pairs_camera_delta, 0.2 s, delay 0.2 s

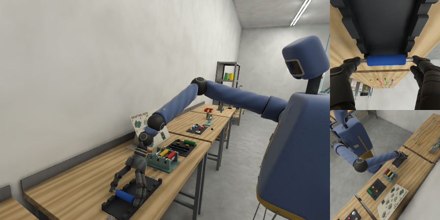R -181 376 753, -33 88 -34, 84 10 -53, 135, tips 0 -76 177, 15 80 177, -15 83 178. Base. Camera 1455, 5 -98 -21

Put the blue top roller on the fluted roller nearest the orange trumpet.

position x=+13 y=-88 z=+8 rotation rx=+2.1 ry=+12.7 rz=-1.2 grip=-15 thumb thumb_x=+0 thumb_y=+13 thumb_z=+2 index index_x=+0 index_y=-20 index_z=+3 middle middle_x=+0 middle_y=+0 middle_z=+0 | base forward=+0 left=+0 turn_left=+0.0
